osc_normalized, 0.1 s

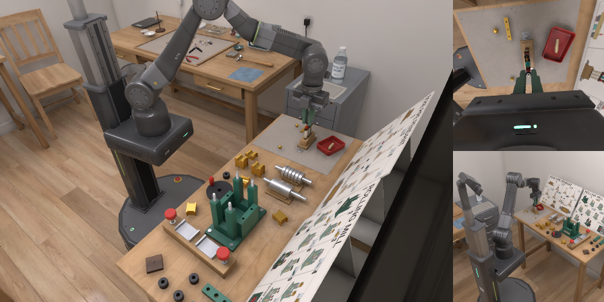R 664 159 112, 0 0 -100, 99 -16 0, 11. Base. Camera 900 -751 753, -42 64 -64, 87 49 -7

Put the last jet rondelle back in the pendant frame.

[0.000, 0.000, -0.013, 0.000, 0.000, 0.000, 1.00, 0.000, 0.000, 0.000]
